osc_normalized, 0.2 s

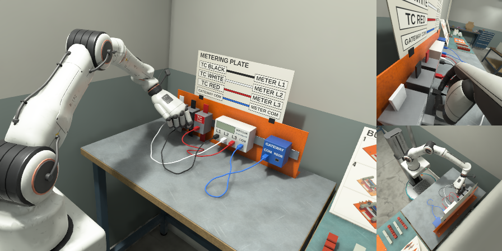R 771 150 72, 39 -7 -92, -12 -99 2, 4, tips 24 49 154, 25 84 157, 9 64 88, -14 61 79, -31 60 72. Base. Camera -101 -543 596, 72 55 -42, 63 -77 8

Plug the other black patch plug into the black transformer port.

[-0.068, -0.001, -0.004, 0.029, 0.005, -0.028, 0.90, 0.001, -0.016, 0.003, -0.001, 0.010, 0.002, 0.000, 0.000, 0.000, 0.000, 0.000, 0.000, 0.000, 0.000, 0.000, 0.000, 0.000, 0.000]
